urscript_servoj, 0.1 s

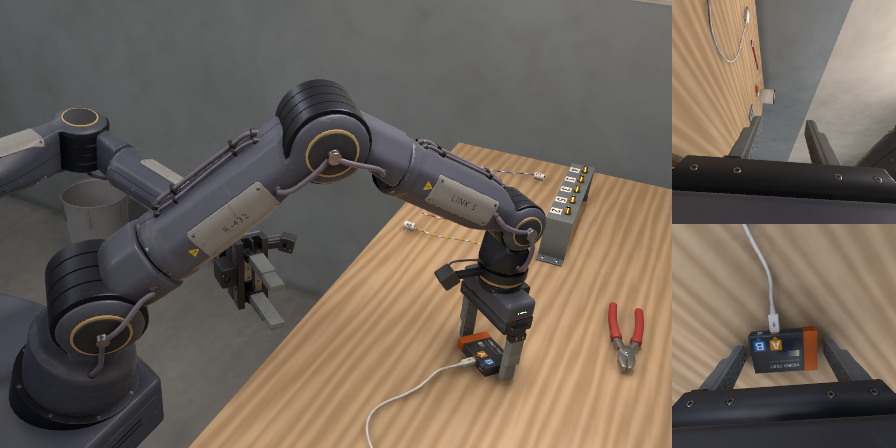R joints 42 36 -8 68 -10 62 -4, 405 -615 17, 0 0 -100, 65 76 0, 93. L joints -13 93 59 85 22 31 -23, 219 -358 127, -59 -80 -1, -1 0 100, 51. Torso joints 428. Camera -456 -742 689, 80 35 -49, 43 -90 5
servoj([0.7340, 0.6271, -0.1397, 1.1847, -0.1721, 1.0757, -0.0666]) # right
rq_move(39) # right
servoj([-0.2217, 1.6145, 1.0302, 1.4869, 0.3812, 0.5361, -0.3956]) # left
rq_move(138) # left
set_torso([0.428])

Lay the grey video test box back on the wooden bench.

servoj([0.7166, 0.5835, -0.1419, 1.1581, -0.1735, 1.1493, -0.0664]) # right
rq_move(20) # right
